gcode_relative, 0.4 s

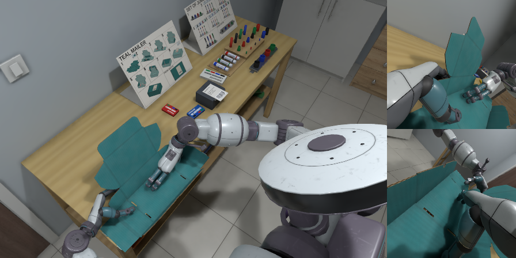R 628 -98 777, 24 3 -97, -4 100 2, 119, tips 21 -45 130, 30 160 130, 6 160 131. L 654 113 819, -40 -83 -38, -90 43 1, 78, tips 21 -10 153, 29 -110 155, 6 -106 155. Base. Camera 155 358 1920, 36 -50 -79, -80 -61 2

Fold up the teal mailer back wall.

T1 M100 (index) -0.1 -0.3 0.9
T2 G91 G1 X-4.5 Y-14.6 Z1.1 A-0.9 B-10.2 C11.4 S73.5
T2 M100 (index) -0.1 3.7 -0.7
